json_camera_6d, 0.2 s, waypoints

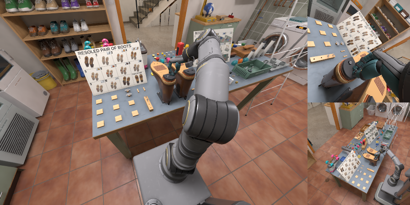R 103 -158 558, -4 62 79, -73 -56 40, 1, tips 13 32 104, 20 45 106, 5 46 105. Base. Head -22 50. Camera 553, 0 -64 -77
{"arm": {"position": [0.103, -0.158, 0.558], "rotation": [-0.683, 0.556, -0.473, -0.729, -0.557, 0.398], "gripper": 0.001, "thumb": [0.013, 0.032, 0.104], "index": [0.020, 0.045, 0.106], "middle": [0.005, 0.046, 0.105]}, "base": [0.000, 0.000, 0.000], "head": [-0.382, 0.872]}

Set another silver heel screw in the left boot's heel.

{"arm": {"position": [0.105, -0.158, 0.558], "rotation": [-0.678, 0.563, -0.473, -0.734, -0.550, 0.399], "gripper": 0.001, "thumb": [0.014, 0.037, 0.103], "index": [0.020, 0.044, 0.105], "middle": [0.005, 0.044, 0.104]}, "base": [0.000, 0.000, 0.000], "head": [-0.382, 0.871]}
